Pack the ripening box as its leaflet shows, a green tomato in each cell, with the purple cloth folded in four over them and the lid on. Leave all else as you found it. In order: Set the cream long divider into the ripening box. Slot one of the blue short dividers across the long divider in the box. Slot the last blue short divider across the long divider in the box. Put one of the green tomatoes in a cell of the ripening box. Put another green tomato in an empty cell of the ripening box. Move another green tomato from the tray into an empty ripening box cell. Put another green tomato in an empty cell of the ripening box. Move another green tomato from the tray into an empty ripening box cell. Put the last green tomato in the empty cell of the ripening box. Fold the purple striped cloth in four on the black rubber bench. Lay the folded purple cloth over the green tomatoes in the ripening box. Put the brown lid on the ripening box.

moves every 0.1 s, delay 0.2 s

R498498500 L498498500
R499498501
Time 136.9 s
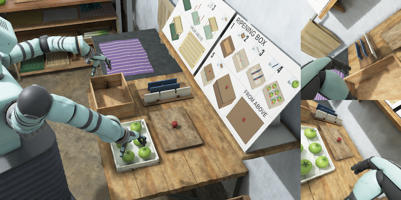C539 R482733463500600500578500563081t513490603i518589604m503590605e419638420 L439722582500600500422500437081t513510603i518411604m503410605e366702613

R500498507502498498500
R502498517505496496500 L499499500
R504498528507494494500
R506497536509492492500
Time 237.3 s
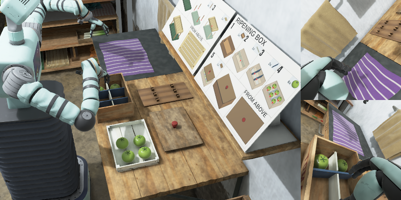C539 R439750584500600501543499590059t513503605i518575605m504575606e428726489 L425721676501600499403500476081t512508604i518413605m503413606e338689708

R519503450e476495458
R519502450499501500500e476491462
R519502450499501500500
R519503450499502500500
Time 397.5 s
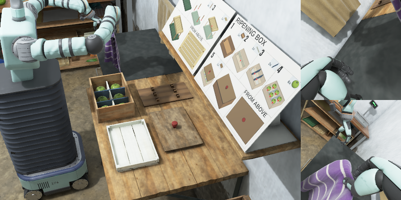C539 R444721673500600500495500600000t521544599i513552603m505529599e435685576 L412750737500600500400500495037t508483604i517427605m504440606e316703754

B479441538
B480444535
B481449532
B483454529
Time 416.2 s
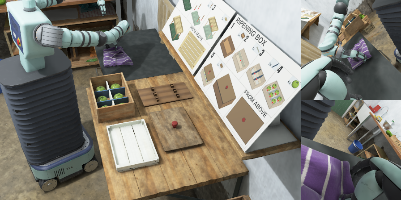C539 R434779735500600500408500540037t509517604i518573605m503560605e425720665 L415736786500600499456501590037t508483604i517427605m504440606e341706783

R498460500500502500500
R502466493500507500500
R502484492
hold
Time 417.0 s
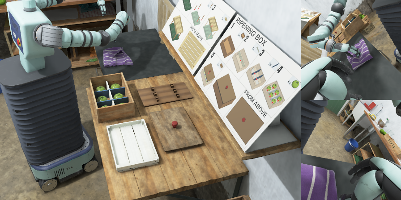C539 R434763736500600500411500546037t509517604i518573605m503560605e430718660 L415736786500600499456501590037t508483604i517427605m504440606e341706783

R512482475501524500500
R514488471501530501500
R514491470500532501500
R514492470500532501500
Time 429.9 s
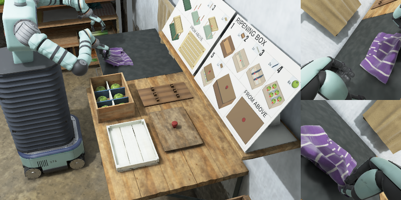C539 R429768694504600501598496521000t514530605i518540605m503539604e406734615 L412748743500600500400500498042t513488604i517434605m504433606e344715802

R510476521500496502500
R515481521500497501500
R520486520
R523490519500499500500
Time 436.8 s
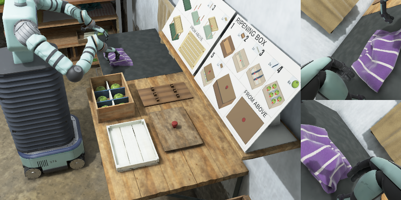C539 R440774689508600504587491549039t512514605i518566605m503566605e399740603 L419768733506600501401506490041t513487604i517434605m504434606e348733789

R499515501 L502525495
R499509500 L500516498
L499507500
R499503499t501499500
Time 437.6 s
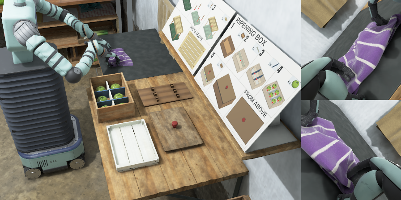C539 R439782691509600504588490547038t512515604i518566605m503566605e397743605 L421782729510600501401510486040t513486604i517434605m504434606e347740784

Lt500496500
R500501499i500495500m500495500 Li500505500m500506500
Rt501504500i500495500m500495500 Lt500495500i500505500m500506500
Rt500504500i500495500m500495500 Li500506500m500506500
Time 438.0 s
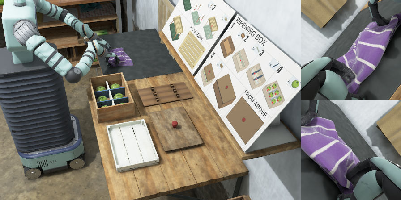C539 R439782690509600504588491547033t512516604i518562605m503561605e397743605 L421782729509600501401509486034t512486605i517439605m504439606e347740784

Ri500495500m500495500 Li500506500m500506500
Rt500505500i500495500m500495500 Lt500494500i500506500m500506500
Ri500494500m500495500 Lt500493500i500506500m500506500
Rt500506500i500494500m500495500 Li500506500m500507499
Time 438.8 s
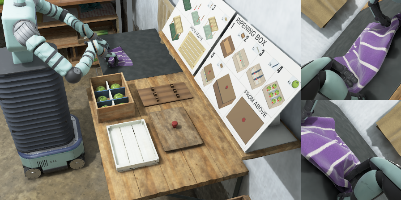C539 R439782691509600504588490547021t512517605i518552606m503549606e397743605 L421782729509600501401509486021t512485606i517452606m504451606e347740784

R500502500t500508500i500495499m500494500 L501502501i500506499m500506500
Rt500507499m500494499 Lt500487499i500505499m500506500
R499502499500500501500t500508499m500493499 Lt500488499i500505499m500506500
Rt500507499 Lt500490498i500503499m500503499
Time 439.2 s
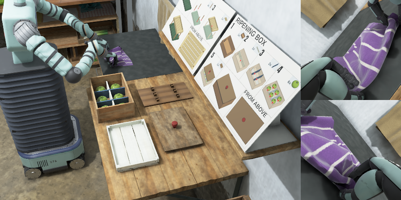C539 R440782691510599505588489547007t512526605i518548606m503543606e397743605 L422782729509600501401509486011t513481606i517458605m504456606e348740784

R498502499 L498502500t501484496i499507497m500505497
Rt501507498i500493498m500497498 Lt501478493i499511495m500508496
Rt501514496i499487496m501494497 Lt501477492i498513494m501509496
Rt502521492i499484494m501492495 L498502500
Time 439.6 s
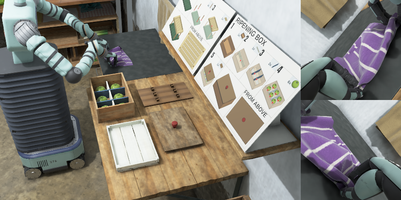C539 R440782691509599505588490547004t512527605i518547606m503541606e397743605 L422782729510599501401510486003t513474605i516460605m503457606e347740784

Rt502522492i499486494
Rm501491496 Lt502478492m500508496
hold
Ri495492496m501492496
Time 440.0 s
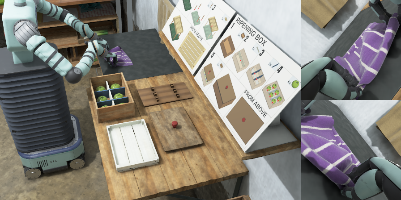C539 R439782691509599505588490547000t513529605i522540604m503540605e397743605 L422782730510599501402510486001t514474605i519461604m504458605e347740784

hold
L498503500i497512494
Ri497490496
R499499500 L498499500
R499492500i497490495 L498493500t502478492
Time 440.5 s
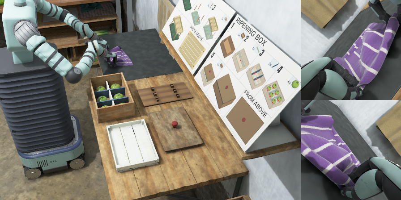C539 R439782691509600505588490547000t512529605i519541605m505539606e397743605 L422782729510599501402510486001t513473605i518461604m503458605e347740784

R500485500t502523492i497489495m499492496 L499486500
R499480500 L499480500
R498479500 L498480500
R499484499t503523491 L499484500
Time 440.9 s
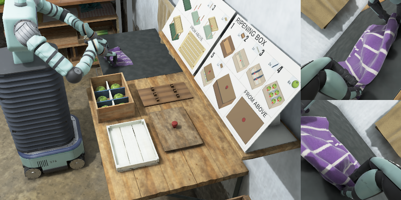C539 R440778691509600504588490547000t512529605i514540605m506539606e398742605 L422778729510600501401510486000t513473605i518460605m503459605e348739785

R499491499 L500490500
L499495500
R499498500
L499499500
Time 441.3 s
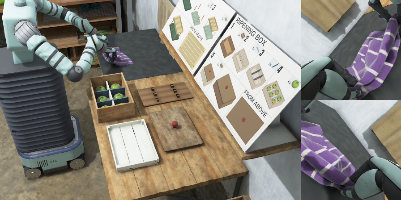C539 R440773690509600504588490547000t512528605i515540605m506539606e399741605 L422773729510600501401510486000t513473605i518460605m503459605e349737785

hold
hold
R503488501 L505489502
R507477503499501501500 L512479505501501501500
R509470503499502502500 L516472507501502502500e516479503
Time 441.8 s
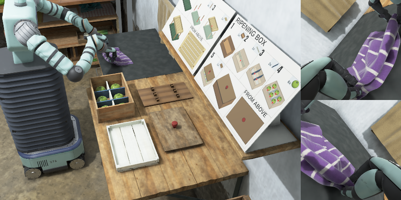C539 R440771691509600505588490547000t512528605i515540605m506539606e399740605 L423771730510600501401510486000t513473605i518460605m503460605e350737785

R510467504499502502500 L517469508500502502500
R512466504498501501500 L518467508500501502500
R514466504499501501500 L519467508500501502500
R515466504499501502500e516477511 L520467508
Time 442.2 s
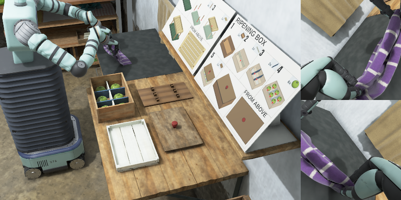C539 R445758692506600502589494545000t512528605i515540605m506539606e405734610 L431759733506600501401506488000t513473605i518460605m503460605e356727787

R517467504 L520468507500500501500
R518468505499500501500 L520468507500500502500
R519469506500500501500 L520468506
R519469505500500501500 L520467506500500501500
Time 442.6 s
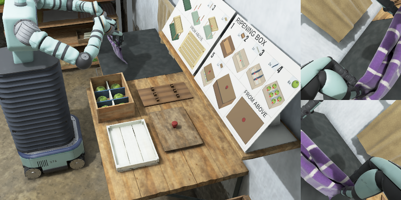C539 R453744695503600501590497544000t512528605i515540605m506539606e412724615 L440745737503600501401503489000t513473605i518460605m503460605e363718785

R519470505500500501500 L520468506500500501500
R519470505500500501500 L520468506499500501500
R518471504500500501500 L518470506
R514477504 L514476505500500500500
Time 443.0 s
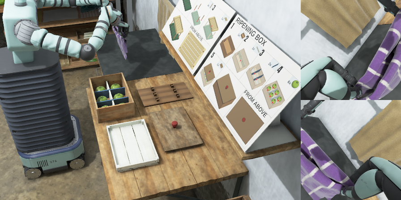C539 R462731697501600501590499544000t512528605i515540605m506539606e416714621 L449731740501600500401501489000t513473605i518460605m503460605e370709782

R509484502500500500500 L510483504
R504491501 L504490502500500500500
R500496500
hold
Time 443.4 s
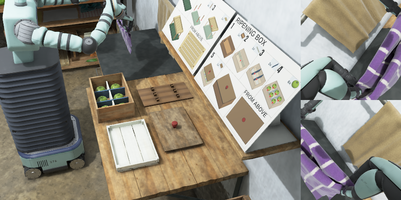C539 R467724698500600500590500544000t512528605i515540605m506539606e418709625 L454724741500600500401500489000t513473605i518460605m503460605e373704779

hold
hold
hold
hold
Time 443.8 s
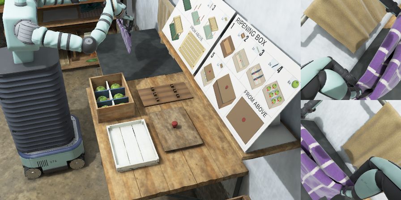C539 R467724698500600500590500544000t512528605i515540605m506539606e417709625 L454724741500600500401500489000t513473605i518460605m503460605e373704779

hold
hold
hold
hold
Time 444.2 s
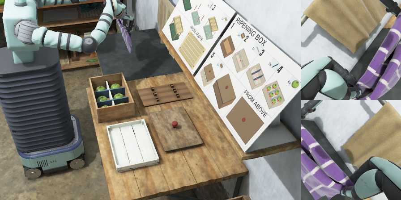C539 R467724698500600500590500544000t512528605i515540605m506539606e418709625 L454724741500600500401500489000t513473605i518460605m503460605e373704780

hold
hold
hold
hold
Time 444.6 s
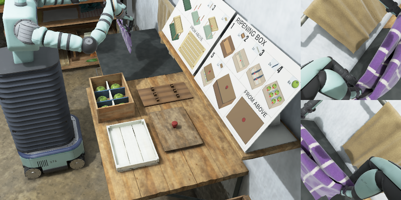C539 R467724698500600500590500544000t512528605i515540605m506539606e418709625 L454724741500600500401500489000t513473605i518460605m503460605e373704780

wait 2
R506505501 L506505502
R514513504 L514513504
R520519506499501500500 L520519506
R523522506 L523522507
R521523506 L521524507
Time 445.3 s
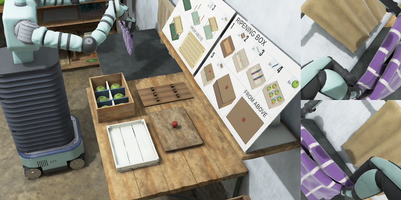C539 R473730700500600500590500544000t512528605i515540605m506539606e417710628 L460730743500600500401500489000t513473605i518460605m503460605e374706776

R517525504501500498500 L517525505501500499500
R507528501501500497500 L507528502501500497500
R496531498501500495500 L496530499502500495500
R487530496502500493500 L487531497502500493500
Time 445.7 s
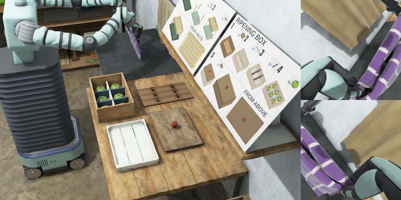C539 R480742702501600500590499544000t512528605i515540605m506539606e416714632 L468742745501600501401501489000t513473605i518460605m503460605e376710772

R482529495502500492500 L482530495502500492500
R479528494503500491500 L479528494503500491500
R477526492503500490500 L476526493503500490500
R474523492503500489500 L473523493503500489500
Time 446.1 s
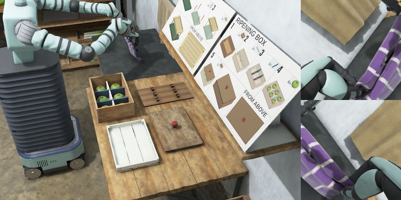C539 R474756700513599503589487543000t512528605i515540605m506539606e411726624 L462756744513599505401513490000t513473605i518460605m503460605e368722777

R471521492503500490500 L471521492503500490500
R469520491503500490500 L470520491503500490500e475523508
R469518491503500490500 L470519491503501490500
R469517491503499491500 L469517491503501491500
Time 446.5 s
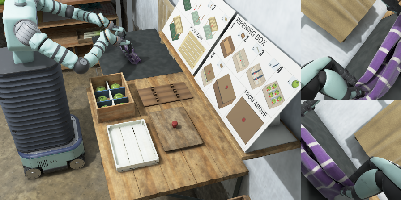C539 R462766697529595508586470542000t512528605i515540605m506539606e403739614 L450766740529595509405530490000t513473605i518460605m503460605e357733781

R469516491502500491500e478518483 L468516491502500491500
R469515491502500492500 L468516491502500492500
R468515490502500493500 L468515491502500493500
R468515490502500493500 L469514491502500493500e476517499
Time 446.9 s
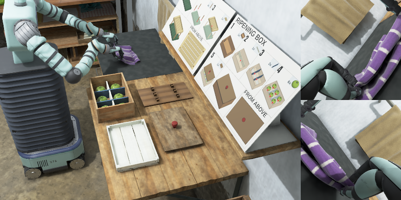C539 R449773693542590512581458541000t512528605i515540605m506539606e392747606 L437773737542590512410543492000t513473605i518460605m503460605e344743783

R471513491502500494500 L471513491502500494500e478514499
R477510493501500495500 L477510493502500496500e482511498
R484506495501500497500 L484506495501500497500e488507498
R492503498 L491504497e494503499
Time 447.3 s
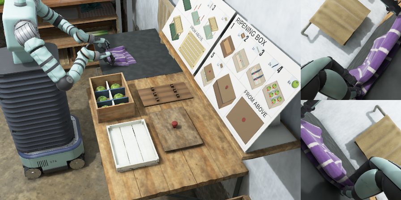C539 R437779689550586514576449540000t512528605i515540605m506539606e382754600 L425779733549586514414551494000t513473605i518460605m503460605e334750782

R498500499500500499500
hold
hold
R499499500
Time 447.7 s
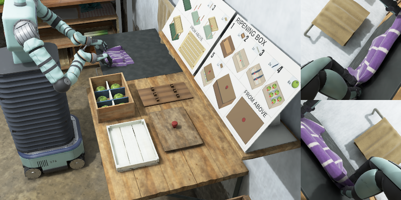C539 R435780689551585514575448540000t512528605i515540605m506539606e380755600 L423780732550585515415552494000t513473605i518460605m503460605e332751782

L499498500t500489496i499505498m500500499
Lt497509500i499496501m500495500
hold
Li499496501m500495500
Li500496501m500495500
Lt499506500i500496501m500495500
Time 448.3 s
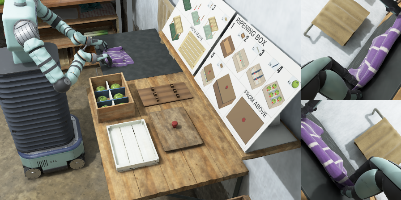C539 R435780689551585514575448540000t512528605i515540605m506539606e380755600 L423780732550585514415552494011t511479605i517457606m503455605e332751782

Lt499509501i500496501m500495500
Lt500511501i500496501m500495500
Lt501511500i500496500m500494500
Lt502512500i500496501m500494501
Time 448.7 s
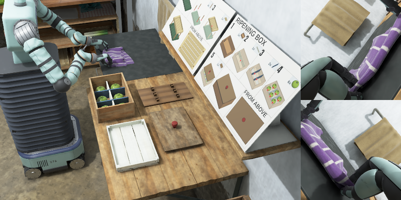C539 R435780689551585514575448540000t512528605i515540605m506539606e380755600 L423780732550585515415552494018t511481605i517452607m503449605e332751782

Lt502512500i500496501m500495501
Lt503509500i500495500m500497500
Lt503506500i500496500
Rt501513496i502497499m498497498 Lt504503501i500495501
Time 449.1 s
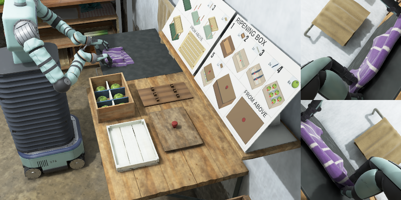C539 R435780689551585514575448540000t512528605i515540605m506539606e380755600 L423779733550585515415552494026t511484604i517447608m503443605e332751782

Rt498493499i501504501m500505500 Lt504499501i500495501
Ri501504501m500505500 Lt505496500
Rt498492499i501504501m499505500 Lt505495500i500495500
Rt498494500i501504501m499505500 Lt504495500
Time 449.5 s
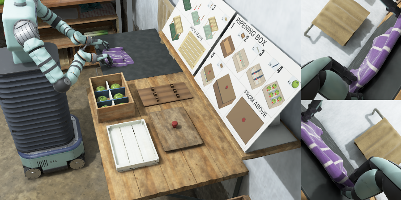C539 R435780689551585514575448540005t511525605i516543605m505542605e380755600 L422780733550585515415552494026t513482604i517443608m503442605e332751782

Rt499497500i501504501m499505500 Lt502496500
Ri500504501m499505500 Lt497501500i500495500
Ri500504501m499505500 Lt495503500
Ri500504501m499505500 Lt494504500
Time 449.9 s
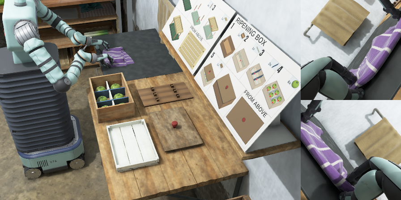C539 R435780689551585514575448540016t510520604i517548607m504548605e380755600 L423780732550585515415552494022t516477604i517442608m503442605e332751782

Ri500504501m500505500
Ri500505501m500505500
Ri500505501m500506500 Lt499502500
Ri500505501m500504500 Lt500503500i501495500
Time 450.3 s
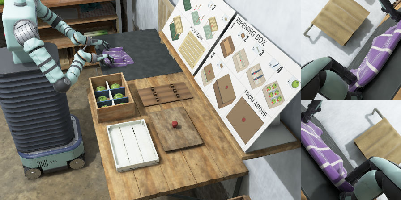C539 R435780689551585514575448540021t510519604i517553608m504554605e380755600 L423780732550585514415552494025t511480604i517442608m503442605e332751782

Ri500505500 Lt500504500
R493494498i500505500 L493495498t500505500
R485489495500500501500i500505500 L486490496
R484479495499498506500i500505500e501497494 L484481496498501504500t500500501i500495500
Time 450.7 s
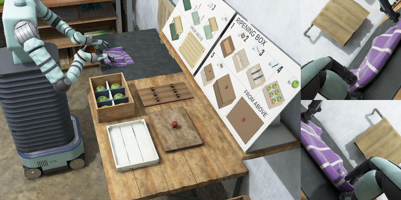C539 R434779689551585514575448540026t510519604i517559608m504558605e380755599 L422779732550585515415552494029t511483604i517441609m503442605e331751782

R488469495497496513500i500504500e512490496 L486472496496503510500t500497500
R497465494495493519500i500504500e524481496 L494466496495506516500
R506463491494489521500i500504500e534471494 L501464493494510520500i500495500e530476511
R517465481492486519500i500504500e536459483 L507467485496514521500
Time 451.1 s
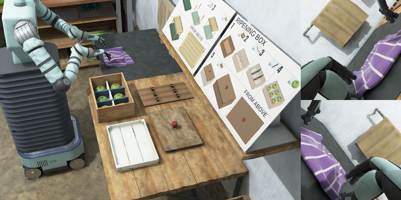C539 R429768686534593513581464546029t510519604i517564608m504558605e384751597 L416769730538592508408539496029t511482604i517439609m503442605e333748785

R526469470491483516500i500504500 L510471477499517519500
R529473466491482512500i501504499 L511476473501518516500i500495500
R527476467492484510500i501504499 L510480473501517514500
R520480475495488508500i500504499 L507485479501513510500i500495500
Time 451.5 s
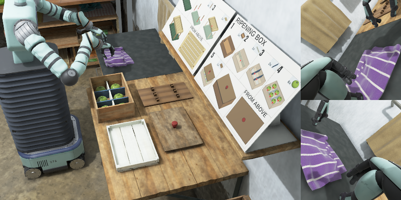C539 R438756675509599505572490568031t510519604i517569608m504558605e397731587 L420757722512599500402512518029t511481604i517437609m503442605e351736785

R513486485497492505500i500504499 L504490487501508506500i500495500
R506493493498496502500i500504499 L501494494500504503500i500495500
Li500496499
R499498501i500501499 Li500496499
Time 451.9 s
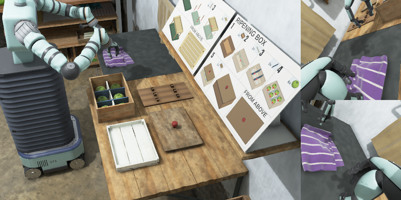C539 R445750667500600500563500578034t510519604i518573607m504558605e400721583 L422753715501600501405500532032t511481604i517431609m503442605e360730781

Ri500499500 Li501496499
R499498500i500498500 Li501496499
Ri500497500 Li500496499
R500501504500501500500t503505500i500501499m500495500 L499498502i500496499
